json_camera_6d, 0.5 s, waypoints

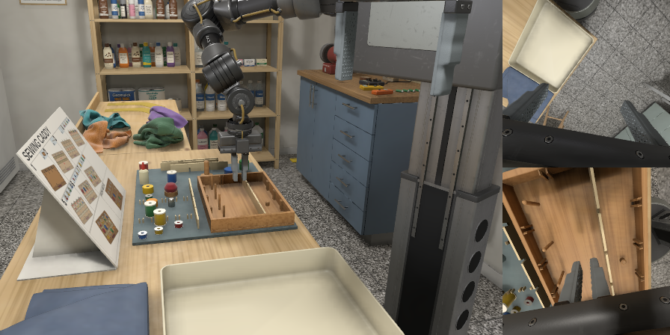R -32 23 1164, -1 94 33, 97 -7 21, 13. L 144 -97 451, -1 94 34, 60 28 -75, 110. Base. Camera 505, 1 -94 -34
{"right": {"position": [-0.032, 0.023, 1.164], "rotation": [-0.224, -0.327, 0.918, 0.974, -0.066, 0.215], "gripper": 0.013}, "left": {"position": [0.144, -0.097, 0.451], "rotation": [0.799, -0.195, 0.568, 0.601, 0.275, -0.751], "gripper": 0.110}, "base": [0.000, 0.000, 0.000]}

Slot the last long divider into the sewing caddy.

{"right": {"position": [-0.149, 0.043, 1.156], "rotation": [-0.210, -0.328, 0.921, 0.978, -0.066, 0.199], "gripper": 0.014}, "left": {"position": [0.143, -0.097, 0.451], "rotation": [0.800, -0.195, 0.568, 0.600, 0.275, -0.751], "gripper": 0.110}, "base": [0.000, 0.000, 0.000]}
